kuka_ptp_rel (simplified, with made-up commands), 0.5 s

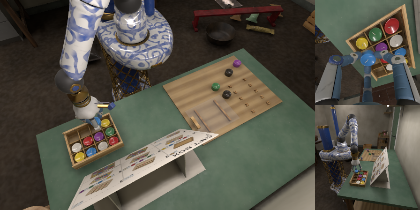R joints 21 41 -31 114 37 35 -18, 348 -305 859, 0 0 -100, 51 -86 0, 34, tips 0 -24 146, 23 13 146, -21 12 146. Torso joints 568. Base. Camera 754 -242 1511, -46 25 -85, 47 88 0

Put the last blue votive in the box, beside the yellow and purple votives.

PTP_REL {A1 2.13, A2 1.45, A3 0.61, A4 -1.95, A5 0.33, A6 0.66, A7 -0.92}
GRIP(18.6)
SET_index({index_x -1.0, index_y -0.2, index_z -0.8})
